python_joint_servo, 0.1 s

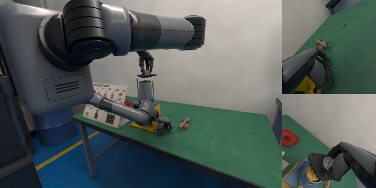R joints 79 46 -69 113 53 -84 79, 586 4 362, 0 -1 -100, 100 6 0, 39, tips 17 17 124, 26 73 125, 6 72 124, -14 43 56. L joints 39 4 -76 66 3 -55 69, 523 -147 -1, 1 1 -100, -94 34 0, 2, tips 18 -32 107, 25 -56 108, 6 -45 63, -14 -42 57. Torso joints 680. Base. Camera -94 -499 456, 74 61 -27, 62 -78 -8
right.servo_j([1.371, 0.809, -1.198, 1.964, 0.918, -1.465, 1.383])
right.gripper.move(0.039)
right.move_thumb(0.017, 0.017, 0.124)
right.move_index(0.026, 0.073, 0.125)
right.move_middle(0.006, 0.072, 0.124)
right.move_ring(-0.014, 0.043, 0.056)
left.servo_j([0.676, 0.072, -1.320, 1.155, 0.055, -0.952, 1.200])
left.gripper.move(0.002)
left.move_thumb(0.018, -0.032, 0.107)
left.move_index(0.025, -0.056, 0.108)
left.move_middle(0.006, -0.045, 0.063)
left.move_ring(-0.014, -0.042, 0.057)
torso.move(0.680)
base.move(0.000, 0.000, 0.000)

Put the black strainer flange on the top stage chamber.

right.servo_j([1.371, 0.798, -1.205, 1.965, 0.913, -1.478, 1.395])
right.gripper.move(0.024)
right.move_thumb(0.019, 0.031, 0.122)
right.move_index(0.025, 0.065, 0.124)
right.move_middle(0.006, 0.066, 0.123)
right.move_ring(-0.013, 0.043, 0.056)
left.servo_j([0.676, 0.070, -1.322, 1.148, 0.053, -0.948, 1.202])
left.gripper.move(0.000)
left.move_thumb(0.019, -0.038, 0.106)
left.move_index(0.025, -0.049, 0.104)
left.move_ring(-0.013, -0.042, 0.057)
